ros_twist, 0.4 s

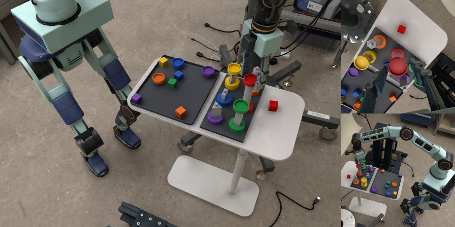R 636 273 866, 0 0 -100, 94 -34 0, 60. Base. Camera 933 -329 1519, -46 40 -79, 71 70 -6

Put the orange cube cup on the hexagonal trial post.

twist: {linear: {x: -0.061, y: -0.019, z: 0.077}, angular: {x: 0.00, y: 0.00, z: 0.00}}
gripper: {position: 0.059}
cmd_vel: {linear: {x: 0.000, y: 0.000}, angular: {z: 0.000}}
